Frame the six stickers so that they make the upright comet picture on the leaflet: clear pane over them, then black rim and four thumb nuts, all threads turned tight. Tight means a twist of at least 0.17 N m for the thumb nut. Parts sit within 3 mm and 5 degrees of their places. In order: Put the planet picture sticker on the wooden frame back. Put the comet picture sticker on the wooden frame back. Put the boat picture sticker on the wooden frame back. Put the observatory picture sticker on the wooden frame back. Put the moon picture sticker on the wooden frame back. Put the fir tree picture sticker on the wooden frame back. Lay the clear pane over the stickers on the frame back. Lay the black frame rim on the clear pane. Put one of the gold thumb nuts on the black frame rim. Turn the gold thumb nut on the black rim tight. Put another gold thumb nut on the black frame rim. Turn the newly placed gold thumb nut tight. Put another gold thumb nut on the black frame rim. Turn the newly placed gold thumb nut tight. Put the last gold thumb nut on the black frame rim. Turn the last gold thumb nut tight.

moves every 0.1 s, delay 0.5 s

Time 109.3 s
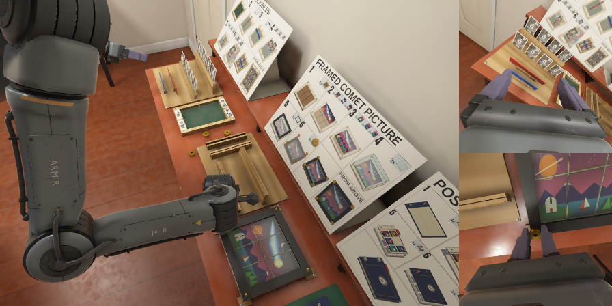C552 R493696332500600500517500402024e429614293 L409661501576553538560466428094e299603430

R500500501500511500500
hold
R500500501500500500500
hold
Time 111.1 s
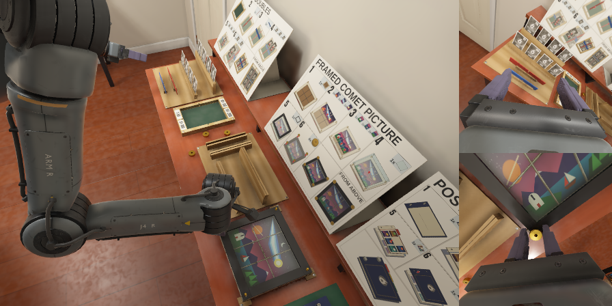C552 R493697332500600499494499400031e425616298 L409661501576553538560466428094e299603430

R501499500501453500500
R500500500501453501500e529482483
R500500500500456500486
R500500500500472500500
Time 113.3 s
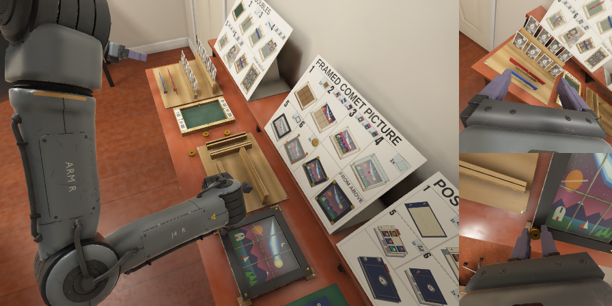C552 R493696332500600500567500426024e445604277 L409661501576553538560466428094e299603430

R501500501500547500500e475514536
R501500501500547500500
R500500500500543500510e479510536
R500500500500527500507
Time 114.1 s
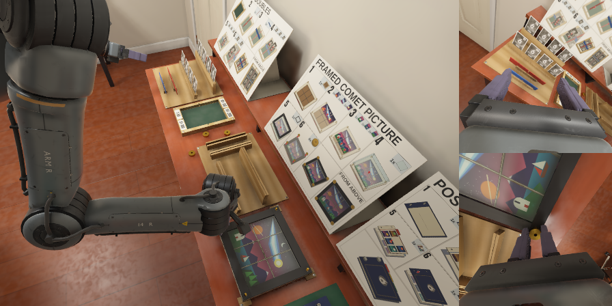C552 R493697332500600500429500429024e420618308 L409661501576553538560466428094e299603430

hold
hold
R500500499500492500500
R501500499500482500500
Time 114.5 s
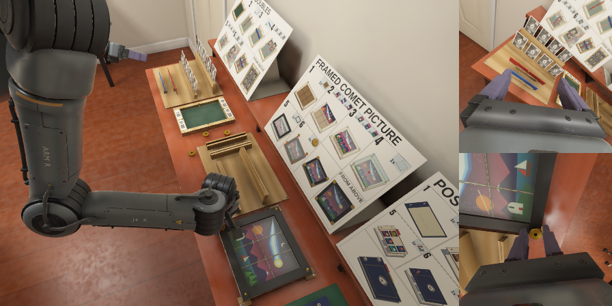C552 R493697333500600500423500436031e419619310 L409661501576553538560466428094e299603430

R501500499500469500500
R500500500500458500500e519490465
R500500500500453500500
R500500501500452500500e524486465
R500500500500452500500
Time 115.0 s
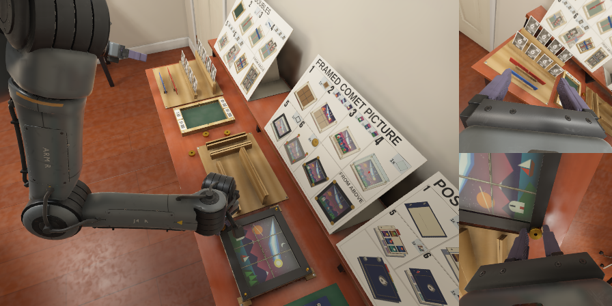C552 R493697332500600500432500426031e421618306 L409661501576553538560466428094e299603430

R500500500501453500500e526483471
R500500500501453500500
R500500500500452500500e529483477
R501500500500452500500
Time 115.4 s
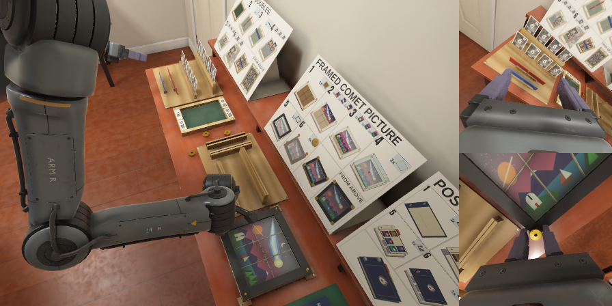C552 R493697332500600499495499400031e431613291 L409661501576553538560466428094e299603430

R500500500500453501500e529482483
R500499500500453500500
R500500501501456500486e527483488
R500500500501472501500
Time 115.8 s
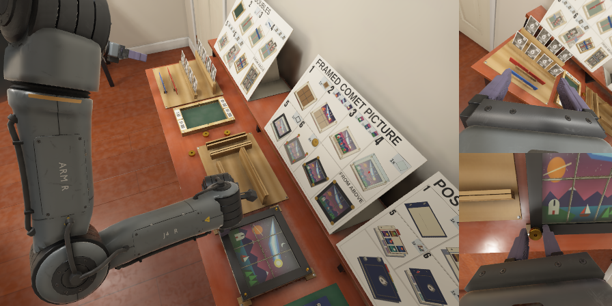C552 R493697332500600499564499423031e443605279 L409662501576553538560466428094e299603430

R500500500500490500500
R500500500500498500500
R501500500
hold
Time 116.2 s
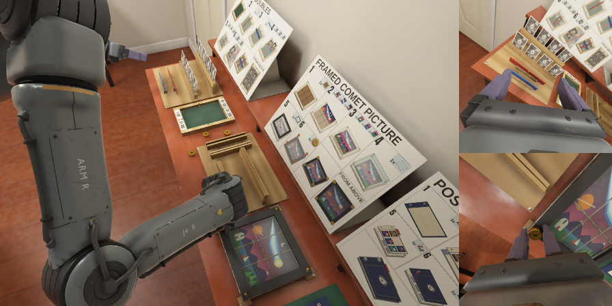C552 R493697333500600500599500483031e456597272 L409661501576553538560466428094e299603430

R501500500500501500492
hold
hold
R501500500500520500500e486508505
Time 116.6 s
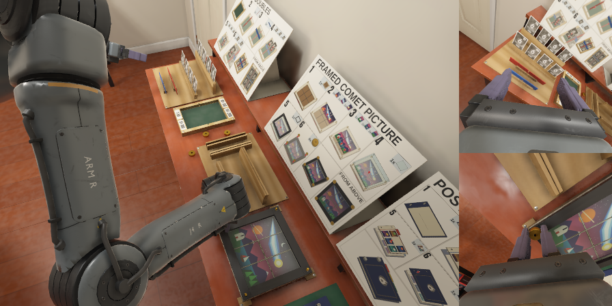C552 R493697332500600500600500493024e458596272 L409661501576553538560466428094e299603430

R501500500500540500500
R501500500500547500500e470518513
R501500500500547500500
R501500501500547499500e469518519
R501500501500547499500
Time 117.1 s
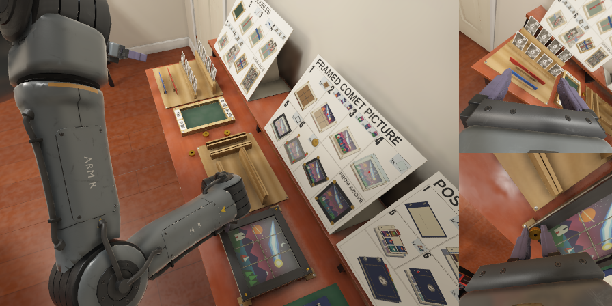C552 R493697332500600500600500492024e458596272 L409661501576553538560466428094e299603430

R500500501500547500500e471518524
R500500501500547500500
R500500501500547500500e473516530
R501500501500547500500
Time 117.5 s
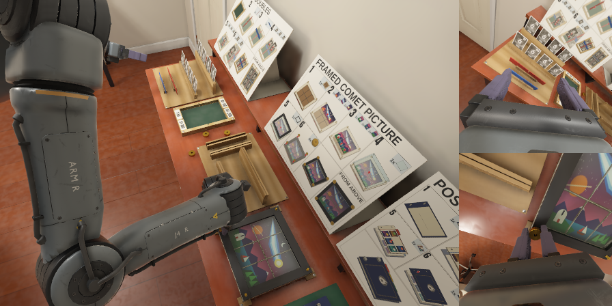C552 R493697332500600500568500426024e443605279 L409661501576553538560466428094e299603430

R501500501500547500500e475514536
R501500501500546500500
R501500501500546500500e478511539
R500500501500543500510
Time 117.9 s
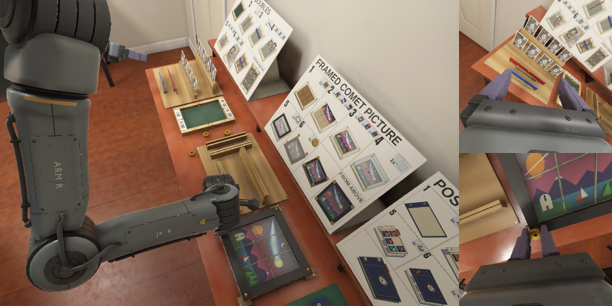C552 R493697332500600500502500400024e430613291 L409661501576553538560466428094e299603430

R500500501500527500507
R500500501500510500500
hold
hold
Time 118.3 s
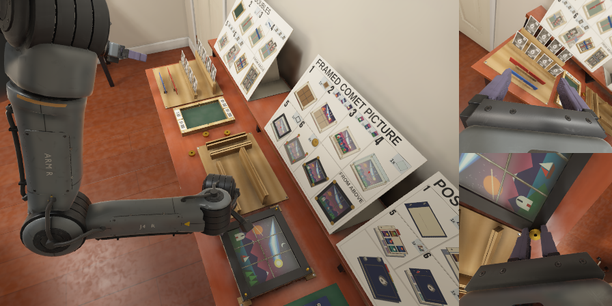C552 R493697332500600500435500424024e420618307 L409661501576553538560466428094e299603430

hold
hold
hold
hold
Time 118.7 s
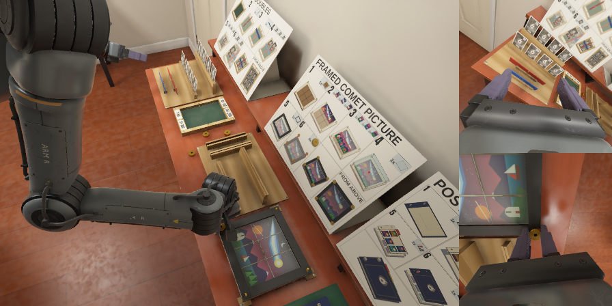C552 R493697332500600500413500450031e417619313 L409661501576553538560466428094e299603430

R500500500500492500500
R500500500500482500500
R501500499500470500500e512495475
R501500499500458500500
R500500500500453500500e522489462
R500500500501453500500
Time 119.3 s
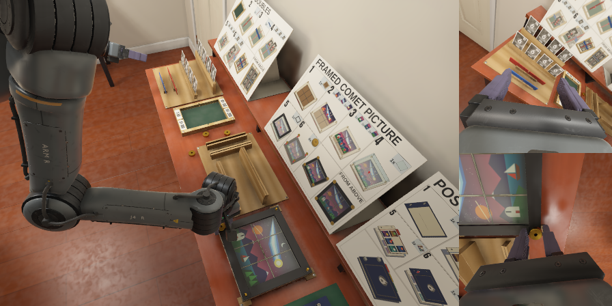C552 R493697333500600500414500449031e418619312 L409661501576553538560466428094e299603430

R500500501501453500500e525486466
R500499500500452500500
R500500500500452500500e527484472
R500500499500453501500
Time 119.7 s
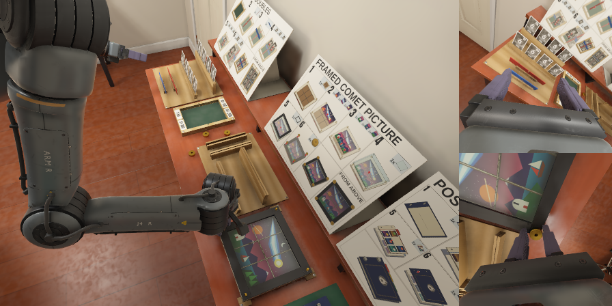C552 R493697332500600499452499412031e426616298 L409661501576553538560466428094e299603430

R499500500500453501500e528483478
R501499500501452500500
R500500500501452500500e529481483
R500500500500456500486
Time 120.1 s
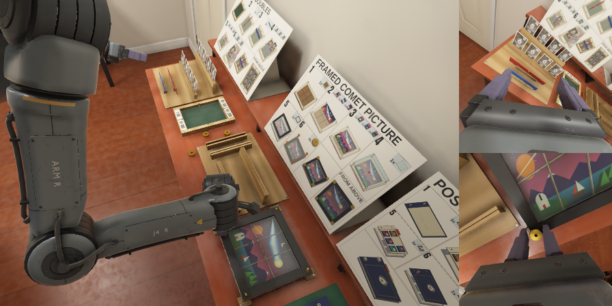C552 R493697333500600499524499403031e437609283 L409661501576553538560466428094e299603430

R500500501500473500500
R500500500500490500500
hold
hold
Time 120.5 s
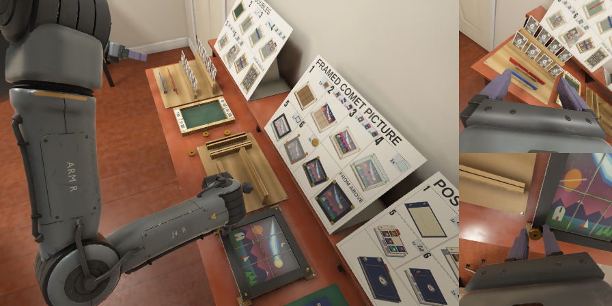C552 R493697332500600500583500444031e451601275 L409661501576553538560466428094e299603430

hold
R501500499500500500492
hold
hold
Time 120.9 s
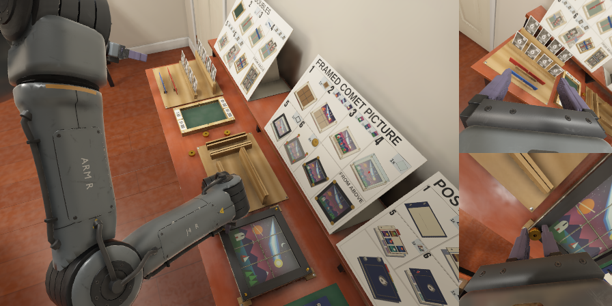C552 R493697333500600500597500475024e456598273 L409661501576553538560466428094e299603430

R501500499500522500500e483510507
R501500499500544500500
R500500500500551500500e467520518
R500500500500551500500
R500500501500551500500e468520524
R500500501500551500500
R500500501500551500500e470518530
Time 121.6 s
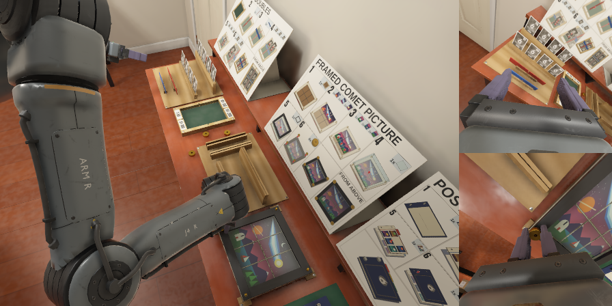C552 R493697332500600500593500463024e453599274 L409661501576553538560466428094e299603430

R500500501500551500500
R500500501500551500500e472516537
R500500501500550500500
R500500501500551500500e475512542
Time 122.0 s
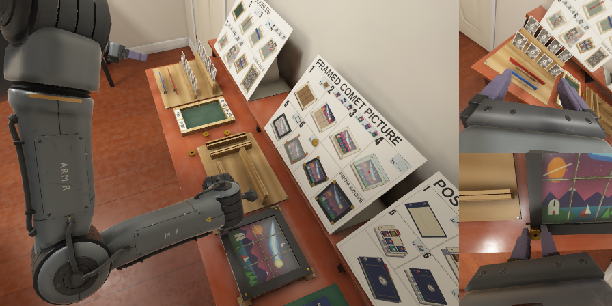C552 R493697332500600500539500408024e439608282 L409661501576553538560466428094e299603430

R500500501500547500510
R500500501500530500507
R500500501500511500500
hold
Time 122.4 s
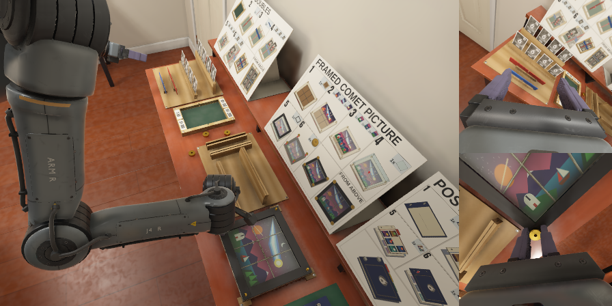C552 R493697332500600500453500411024e424617301 L409661501576553538560466428094e299603430

hold
hold
hold
hold
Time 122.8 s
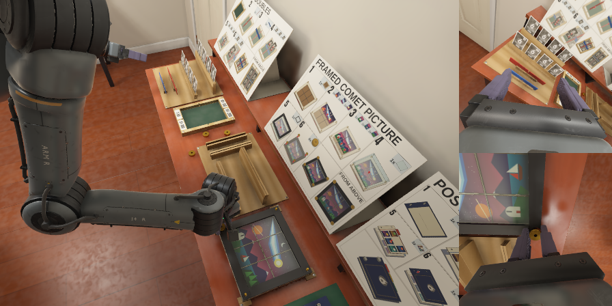C552 R493697332500600500413500450024e418619312 L409661501576553538560466428094e299603430

hold
R501500500500492500500
R501500500500482500500e506499487
R501499499500469500500
R500500500500458500500
R500500499500453500500e522488460
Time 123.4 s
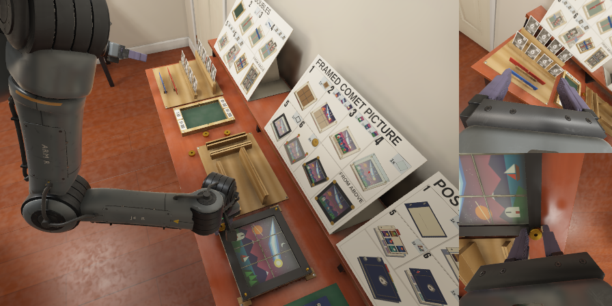C552 R493697332500600500413500450031e418619312 L409661501576553538560466428094e299603430

R499500499501452500500
R499500501501452500500e525485467
R500500500500453500500
R500500501500453500500e528484473
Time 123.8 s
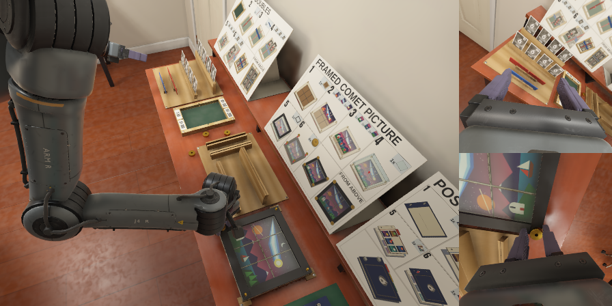C552 R494697333500600500436500423031e423617301 L409661501576553538560466428094e299603430

R501500500500453500500
R500500500500453501500e529483479
R500499500500452501500
R500500500501452500500e529482483
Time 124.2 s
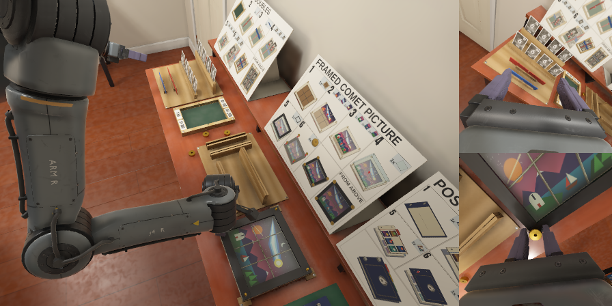C552 R493697332500600500505500400031e435610286 L409661501576553538560466428094e299603430

R500500499501456500486
R500500500500473500500
R501499501500490500500
hold
